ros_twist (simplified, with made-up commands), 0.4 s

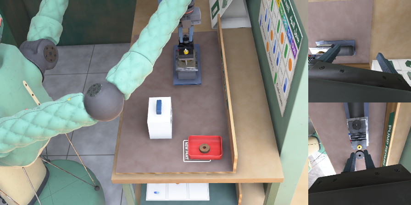R 685 387 236, 0 0 -100, 92 39 0, 26. L 534 619 237, 0 0 -100, 0 100 0, 110. Camera 1005 -724 1125, -27 62 -73, 95 31 -9

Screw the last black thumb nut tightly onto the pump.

right_twist: {linear: {x: -0.002, y: 0.001, z: -0.030}, angular: {x: 0.00, y: 0.00, z: 0.00}}
right_gripper: {position: 0.000}
left_twist: {linear: {x: 0.000, y: 0.000, z: 0.000}, angular: {x: 0.00, y: 0.00, z: 0.00}}
left_gripper: {position: 0.110}
